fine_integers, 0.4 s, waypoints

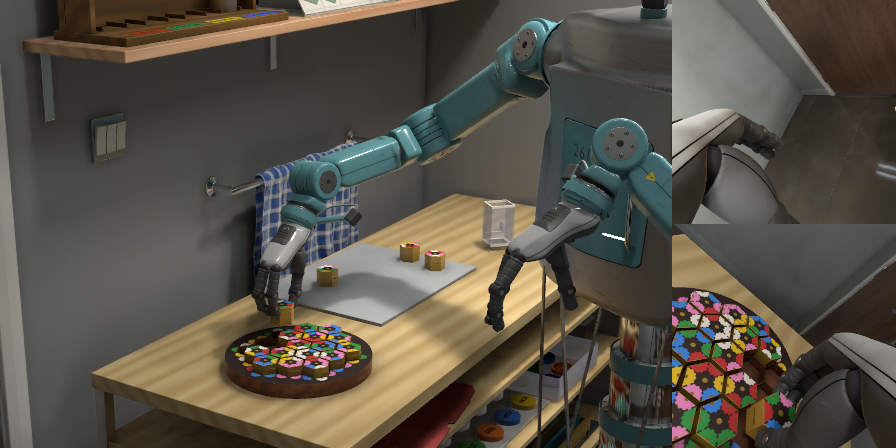R 492 -356 79, 0 0 -100, 91 42 0, 32, tips 15 23 124, 21 70 125, 4 70 125. L 413 216 258, 0 0 -100, -100 0 0, 96, tips 15 12 123, 21 -106 124, 4 -106 125. Base. Camera 1230 1255 767, -44 -85 -29, -89 46 0
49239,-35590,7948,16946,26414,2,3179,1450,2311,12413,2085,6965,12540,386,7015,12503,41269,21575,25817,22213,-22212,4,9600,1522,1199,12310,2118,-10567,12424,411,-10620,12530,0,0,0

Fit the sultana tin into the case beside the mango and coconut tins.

49333,-35601,6233,16831,26488,2,1719,1532,4207,11920,2106,5755,12266,409,6351,12304,41261,21579,25818,22214,-22213,3,9600,1522,1199,12310,2118,-10567,12423,411,-10620,12530,5,-8,5
